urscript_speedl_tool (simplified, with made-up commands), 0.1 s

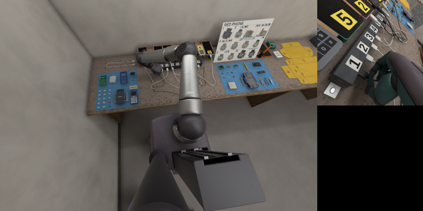R -11 777 609, 0 100 0, 99 0 13, 0, tips 17 41 106, 19 50 107, 6 44 69, -10 40 61, -21 40 55. Base. Camera 793, 0 93 36, 100 0 0

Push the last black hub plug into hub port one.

speedl(in_tool([0.015, -0.002, -0.004, 0.00, 0.00, 0.00]), a=5)
rq_move(255)
set_thumb([0.000, 0.000, 0.000])
set_index([0.000, 0.000, 0.000])
set_middle([0.000, 0.000, -0.010])
set_ring([0.001, 0.004, -0.015])
set_little([0.000, 0.000, 0.000])
set_base([0.000, 0.000, 0.00])
